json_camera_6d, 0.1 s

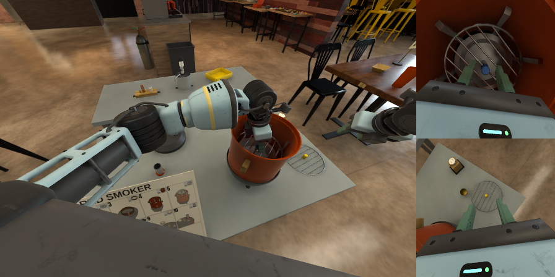R 483 -18 467, 25 15 96, 90 33 -28, 47. L 193 22 520, 28 64 71, -1 75 -67, 46. Base. Head 12 49. Camera 629, 0 -66 -75
{"right": {"position": [0.483, -0.018, 0.467], "rotation": [0.358, -0.932, 0.057, 0.901, 0.328, -0.285], "gripper": 0.047}, "left": {"position": [0.193, 0.022, 0.520], "rotation": [0.960, -0.181, -0.213, -0.007, 0.746, -0.666], "gripper": 0.046}, "base": [0.000, 0.000, 0.000], "head": [0.209, 0.855]}

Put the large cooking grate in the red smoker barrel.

{"right": {"position": [0.488, -0.001, 0.517], "rotation": [0.348, -0.936, 0.061, 0.906, 0.319, -0.278], "gripper": 0.047}, "left": {"position": [0.193, 0.007, 0.504], "rotation": [0.960, -0.181, -0.213, -0.008, 0.746, -0.666], "gripper": 0.046}, "base": [0.000, 0.000, 0.000], "head": [0.209, 0.855]}
